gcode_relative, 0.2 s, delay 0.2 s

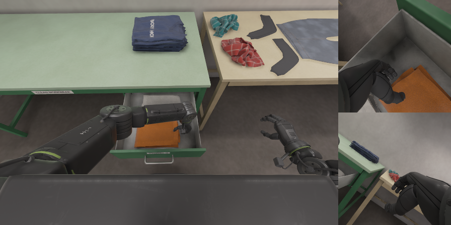R 341 -385 868, 56 13 -82, 83 -1 56, 36, tips 13 15 104, 18 63 105, 3 63 105, -10 64 102, -23 66 92. L 400 -55 663, -3 59 -81, -4 80 59, 42, tips 13 -12 104, 18 -66 105, 3 -67 105, -10 -67 102, -23 -69 92. Base. Head 0 60. Camera 119 -3 1367, 50 0 -87, 0 -100 0

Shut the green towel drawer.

T2 G91 G1 X0.8 Y-4.3 Z2.5 A-3.5 B0.2 C0.0 S42.7
